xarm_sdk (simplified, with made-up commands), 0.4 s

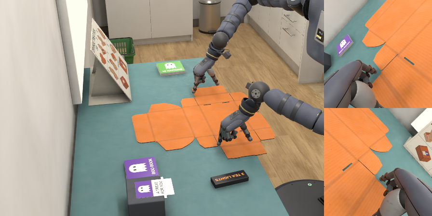R 434 -378 34, -14 1 -99, 99 -2 -14, 71, tips 15 -12 123, 15 104 124, 6 44 74, -10 40 66, -22 39 60. L 519 55 35, -13 5 -99, -92 36 14, 70, tips 15 12 123, 16 -102 125, 6 -43 75, -10 -40 67, -21 -39 60. Base. Camera 1185 1234 952, -28 -82 -50, -94 34 -4
right.set_servo_cartesian([433.7, -377.5, 34.0, -172.1, -0.2, 88.7])
right.set_gripper_position(628)
right.move_thumb(15.1, -12.3, 123.0)
right.move_index(15.1, 103.7, 124.4)
right.move_middle(6.4, 43.6, 74.2)
right.move_ring(-9.8, 39.7, 66.2)
right.move_little(-21.6, 39.3, 59.8)
left.set_servo_cartesian([519.0, 54.8, 35.1, 172.0, -0.1, -111.3])
left.set_gripper_position(618)
left.move_thumb(15.1, 12.3, 123.0)
left.move_index(15.5, -101.7, 125.0)
left.move_middle(6.4, -43.4, 74.8)
left.move_ring(-9.8, -39.8, 66.6)
left.move_little(-21.3, -39.3, 59.7)
base.move(0.0, 0.0, 0.0)

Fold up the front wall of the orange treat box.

right.set_servo_cartesian([463.3, -356.5, 34.4, -172.0, -0.2, 91.3])
right.move_thumb(14.9, -12.0, 123.1)
right.move_index(15.0, 105.8, 124.1)
right.move_middle(6.4, 43.5, 74.8)
right.move_ring(-9.7, 39.6, 66.3)
right.move_little(-21.5, 39.3, 59.7)
left.set_servo_cartesian([527.9, 79.7, 34.7, 172.0, -0.1, -108.4])
left.set_gripper_position(619)
left.move_thumb(15.0, 12.0, 123.1)
left.move_index(15.8, -105.6, 123.7)
left.move_middle(6.4, -43.4, 74.7)
left.move_ring(-9.7, -39.7, 66.2)
left.move_little(-21.0, -39.4, 59.7)
base.move(-10.7, 0.3, -3.3)
